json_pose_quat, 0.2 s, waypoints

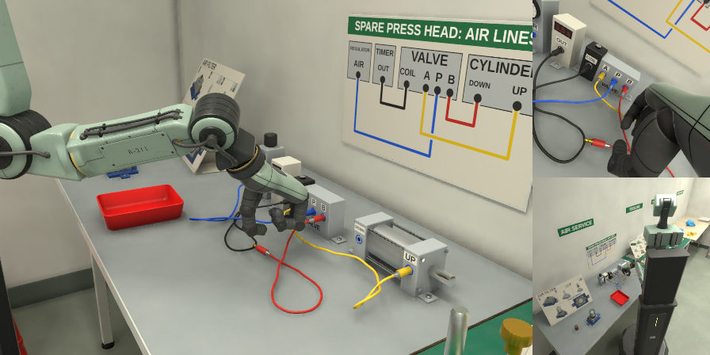R 523 158 49, -9 5 -99, 74 67 -3, 9, tips 22 36 129, 24 77 131, 8 52 90, -13 49 80. Base. Camera 741 -623 455, -26 90 -34, 96 28 0
{"arm": {"position": [0.523, 0.158, 0.049], "rotation": [0.051, -0.408, -0.911, -0.006], "gripper": 0.009, "thumb": [0.022, 0.036, 0.129], "index": [0.024, 0.077, 0.131], "middle": [0.008, 0.052, 0.090], "ring": [-0.013, 0.049, 0.080]}, "base": [0.000, 0.000, 0.000]}

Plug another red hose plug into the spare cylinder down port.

{"arm": {"position": [0.519, 0.153, 0.042], "rotation": [0.054, -0.348, -0.936, -0.016], "middle": [0.008, 0.052, 0.089]}}
